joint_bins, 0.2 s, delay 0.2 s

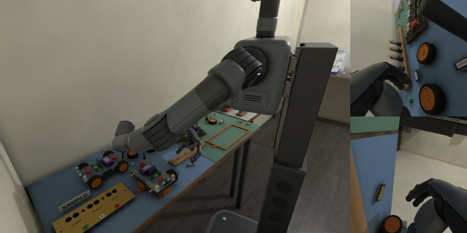R joints 14 28 -56 107 91 -57 -150, 308 134 75, 24 87 -43, -97 25 -2, 74, tips 17 1 124, 28 92 125, 6 92 124, -13 40 67. L joints 35 51 -60 68 -63 28 70, 621 181 59, 50 4 -87, -8 100 -1, 76, tips 17 -1 124, 28 -92 124, 6 -93 124, -13 -40 66. Torso joints 789. Base. Camera -37 802 632, 46 -78 -42, -87 -49 -4

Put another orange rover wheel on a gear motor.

128 128 128 128 128 128 128 199 128 128 128 128 128 128 128 128 128 128 128 128 123 129 128 131 127 125 126 200 128 128 128 128 128 128 128 128 128 128 128 128 128 128 128 128
